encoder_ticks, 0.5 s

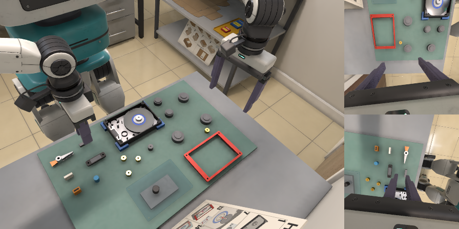R joints 110 34 -117 120 -82 69 -6, 371 -123 74, 0 0 -100, -100 5 0, 25. L joints 99 40 -97 78 97 -90 -48, 548 254 137, 0 0 -100, -100 -7 0, 112. Torso joints 348. Base. Camera 767 -222 634, -42 46 -78, 66 75 9
3303,2433,722,3409,1112,2831,1976,25,3177,2498,945,2934,3154,1020,1502,112,348,0,0,2048

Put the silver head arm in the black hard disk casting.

3314,2592,671,3472,1062,2844,1895,25,3177,2497,945,2934,3154,1020,1502,112,348,0,0,2048
